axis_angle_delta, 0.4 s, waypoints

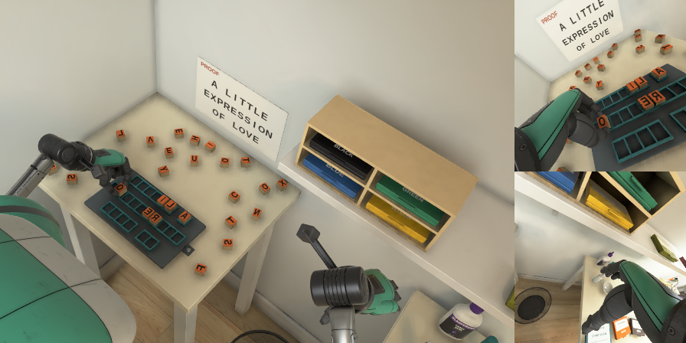R 544 -54 273, 0 0 -100, 100 0 0, 96, tips 15 -12 123, 21 106 124, 4 106 125, -13 107 122, -28 104 102. L 294 514 44, 8 -19 -98, -91 -41 0, 10, tips 15 -29 124, 15 -63 125, 7 -45 63, -10 -43 56, -22 -42 51. Base. Camera 132 -235 1060, 39 50 -77, 87 -47 13

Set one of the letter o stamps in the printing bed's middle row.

right position: 0.0 0.0 0.0
left position: 0.0 0.0 -0.8; rotation: 0.09 -0.54 -0.84 0.6; gripper: 0.0; thumb: 0.1 -1.2 -0.4; index: 0.2 1.3 -0.4; middle: 0.0 0.0 0.0; ring: -0.1 0.0 0.0; little: 0.1 0.1 0.1
base: -0.1 0.0 0.0
